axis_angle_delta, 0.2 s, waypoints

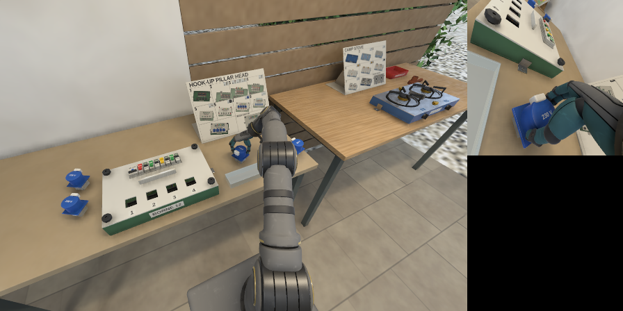R 581 -178 64, 0 0 -100, 60 80 0, 49, tips 13 8 104, 18 70 105, 3 70 105. Base. Camera 14 123 665, 64 -30 -70, -43 -90 0

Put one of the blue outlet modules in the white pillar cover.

position: 0.0 0.1 -0.2; rotation: -0.42 -0.75 0.52 0.1; gripper: 4.6; thumb: 0.0 0.0 0.0; index: -0.1 -0.3 0.0; middle: 0.0 -0.2 0.0
base: 0.0 0.0 0.0
